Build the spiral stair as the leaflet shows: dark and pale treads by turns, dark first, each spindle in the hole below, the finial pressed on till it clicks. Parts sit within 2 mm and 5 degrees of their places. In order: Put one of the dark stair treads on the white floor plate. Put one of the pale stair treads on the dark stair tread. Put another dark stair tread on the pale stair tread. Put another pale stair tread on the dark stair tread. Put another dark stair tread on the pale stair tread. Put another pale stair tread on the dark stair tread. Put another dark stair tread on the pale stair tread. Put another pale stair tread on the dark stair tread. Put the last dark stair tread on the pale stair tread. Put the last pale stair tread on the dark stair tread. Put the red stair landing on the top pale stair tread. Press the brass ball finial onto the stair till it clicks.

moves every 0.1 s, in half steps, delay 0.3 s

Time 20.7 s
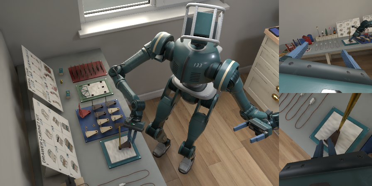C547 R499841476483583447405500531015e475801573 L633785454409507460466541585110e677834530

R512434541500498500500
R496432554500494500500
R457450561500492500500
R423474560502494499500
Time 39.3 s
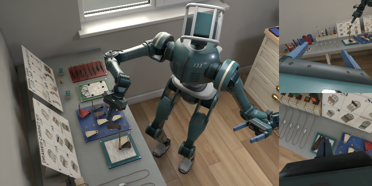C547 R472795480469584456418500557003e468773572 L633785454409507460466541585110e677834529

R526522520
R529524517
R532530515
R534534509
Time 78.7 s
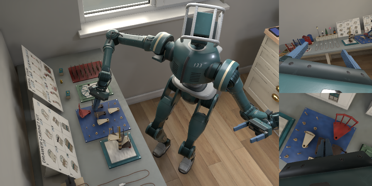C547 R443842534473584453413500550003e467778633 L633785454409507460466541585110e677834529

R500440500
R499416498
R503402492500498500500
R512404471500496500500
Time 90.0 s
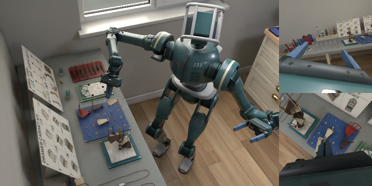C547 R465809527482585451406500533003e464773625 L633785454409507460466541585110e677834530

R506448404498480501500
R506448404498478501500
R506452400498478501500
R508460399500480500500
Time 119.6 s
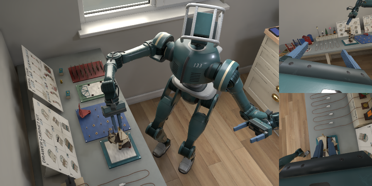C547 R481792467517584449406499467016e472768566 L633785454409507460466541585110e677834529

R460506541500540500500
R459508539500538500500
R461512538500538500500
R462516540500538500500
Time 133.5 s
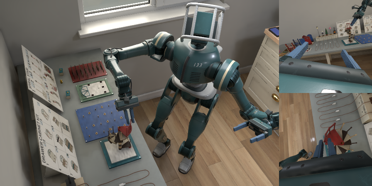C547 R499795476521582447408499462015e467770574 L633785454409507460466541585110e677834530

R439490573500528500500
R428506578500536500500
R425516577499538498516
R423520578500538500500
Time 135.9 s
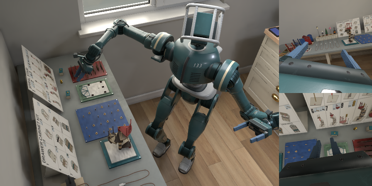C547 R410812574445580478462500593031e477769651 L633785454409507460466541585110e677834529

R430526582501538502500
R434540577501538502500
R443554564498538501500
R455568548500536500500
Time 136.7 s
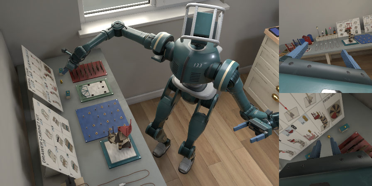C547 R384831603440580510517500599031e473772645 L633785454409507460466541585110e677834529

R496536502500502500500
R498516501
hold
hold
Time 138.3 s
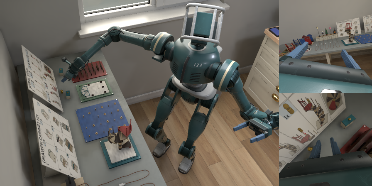C547 R384844596440579511518500598031e469776638 L633785454409507460466541585110e677834529

R506500477
R501500493500498500500
hold
hold
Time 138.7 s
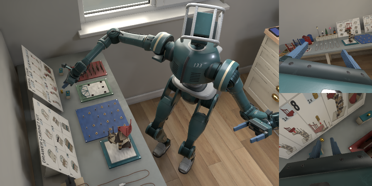C547 R386844585440580503506500600031e468777635 L633785454409507460466541585110e677834529

R496512493e494498488
R488522486
R480532483
R478540489
R477538494
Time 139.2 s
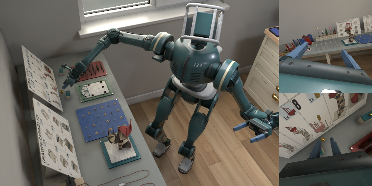C547 R385845584440580503505500600031e467777633 L633785454409507460466541585110e677834529

R479528499
R488514499
R497504499
hold
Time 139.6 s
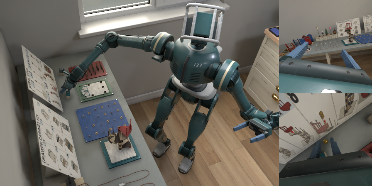C547 R380853582440580503505500600031e465781626 L633785454409507460466541585110e677834529

R499500503500500500469
hold
R500500500
hold
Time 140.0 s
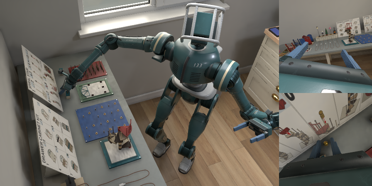C547 R379854582440580503505500600031e465781626 L633785454409507460466541585110e677834529

hold
hold
hold
hold
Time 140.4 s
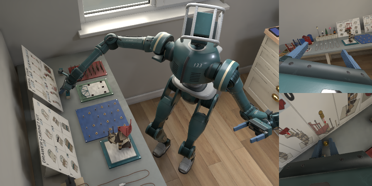C547 R380854582440580503505500600015e465781626 L633785454409507460466541585110e677834529

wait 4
R500498500
R500488500
R502470499
R506442499
R512416498
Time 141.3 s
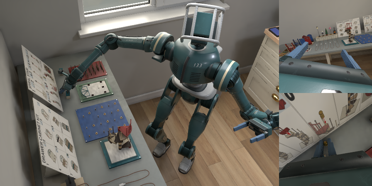C547 R380853582440580503505500600015e465781626 L633785454409507460466541585110e677834529

R516398501
R521396496
R533406476500494500500
R550426454500486500500
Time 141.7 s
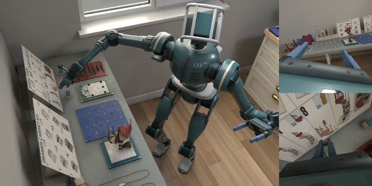C547 R382837582439579503505500600015e466776632 L633785454409507460466541585110e677834529

R565446435500478500500
R573462424499474498500
R576468417499472498500
R577470415500470500500
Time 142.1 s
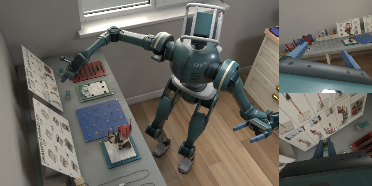C547 R394819571439579496493500600015e468773636 L633785454409507460466541585110e677834529

R578470416500470500500
R578470416499470498500e491492478
R578470416499472498500e490490472 Le497494504
R579470418500472500500e487494466
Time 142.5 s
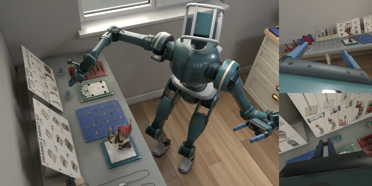C547 R408813556441579485475500597015e467772635 L633785454409507460466541585110e677834529

R579470418500470500500e487498462
R579468418500470500500e486496456
R579468418500472500500e488492450 Le502500499
R579470418499472498500e489490445
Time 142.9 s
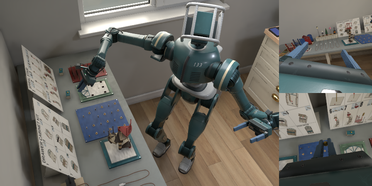C547 R425807538446579472455500589015e465771628 L633785454409507460466541585110e677834530

R579468418499472498500
R579470418500470500500
R581474417498470501500
R581478417497472499500
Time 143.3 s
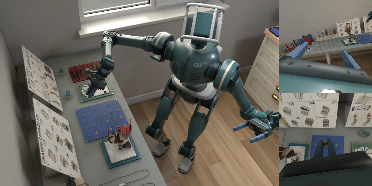C547 R444799519454580461435500576015e462769616 L633785454409507460466541585110e677834530

R584484418499472498500
R584490418500470500500e505488427
R583496416500470500500
R584498418500472500500
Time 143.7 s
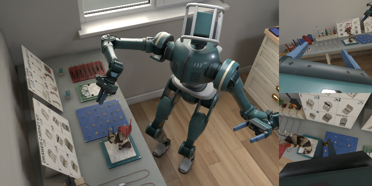C547 R460795504462579452422500563015e461768601 L633785454409507460466541585110e677834530

R584500418497472499500
R578500425497474499500
R558500443500482500500
R539500462500492500500
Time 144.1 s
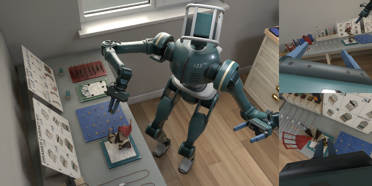C547 R479795484474579445410500543015e464767584 L633785454409507460466541585110e677834529

R518500482
hold
hold
R496502493
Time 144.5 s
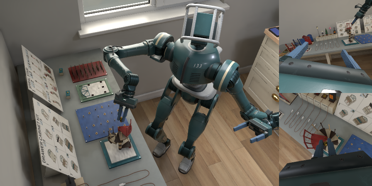C547 R487795477477579443407500538015e467767575 L633785454409507460466541585110e677834529

R493504483
R491506478
R489506479
R492504484
R496504488
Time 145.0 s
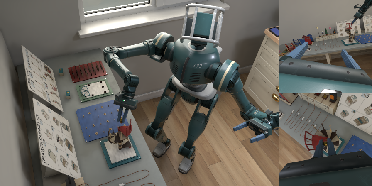C547 R486795475478579443407501538015e468767573 L633785454409507460466541585110e677834529

R497506495
R498510496
R499514498
R500518500
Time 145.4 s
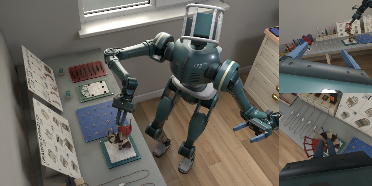C547 R484796472477579443407501538015e469768571 L633785454409507460466541585110e677834529

R501520502
R501520502
R502520499
R502528499
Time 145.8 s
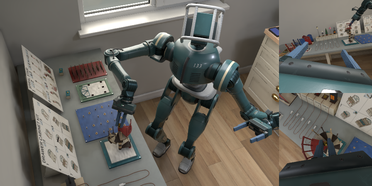C547 R484799471477579443407500538015e469769571 L633785454409507460466541585110e677834529

hold
hold
hold
R501518502
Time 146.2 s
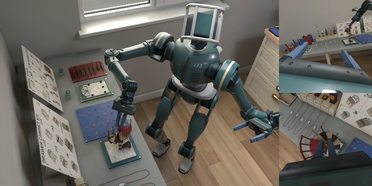C547 R484800471476578442407500538015e469770572 L633785454409507460466541584110e677834529

R501512502
R502504499
R502498499
R502496499
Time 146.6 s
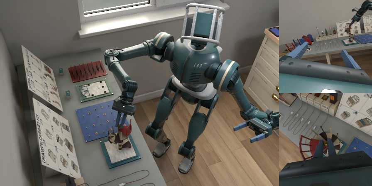C547 R484800471477578442407501538015e469770572 L633785454409507460466541585110e677834529

hold
R501496502
hold
hold
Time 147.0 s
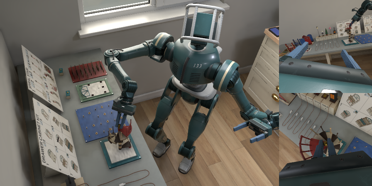C547 R484800471477579443407500538015e469770571 L633785454409507460466541585110e677834529

hold
R500502500e500494500
R500506500500500500516
hold
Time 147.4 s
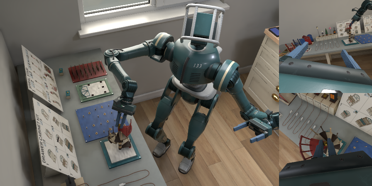C547 R484800471477579443407500538015e469769571 L633785454409507460466541585110e677834529

hold
hold
R501500502
R504490507
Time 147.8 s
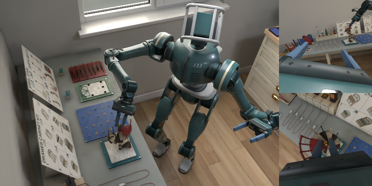C547 R484801471477579443407500538031e469769571 L633785454409507460466541585110e677834529

R507476517
R513456534
R520444551
R526442568
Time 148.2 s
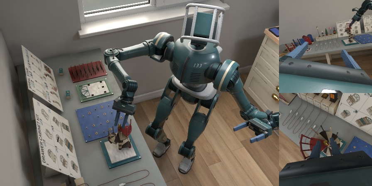C547 R485798473477579443407500538031e468768573 L633785454409507460466541585110e677834529

R531448576
R532454578
R531460572
R524472555
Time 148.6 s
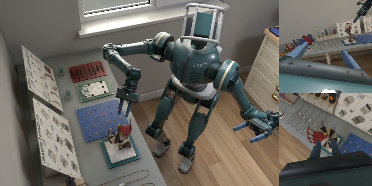C547 R490787486477579443407500538031e466763580 L633785454409507460466541585110e677834529

R514482536
R507492517
hold
hold
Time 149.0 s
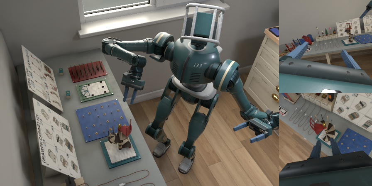C547 R495780498477579443407500538031e464760587 L633785454409507460466541585110e677834529

hold
hold
hold
hold
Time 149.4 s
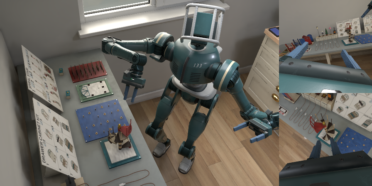C547 R495780499477579443407500538031e464760587 L633785454409507460466541585110e677834529

hold
hold
hold
hold
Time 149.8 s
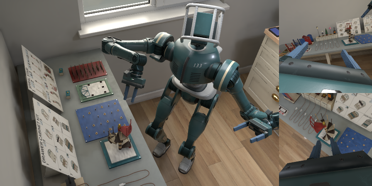C547 R495780499477579443407500538031e464760587 L633785454409507460466541585110e677834529

hold
hold
hold
hold
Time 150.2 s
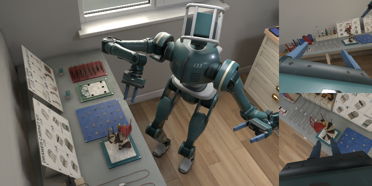C547 R495780499477579443407500538031e464760587 L633785454409507460466541585110e677834529

done
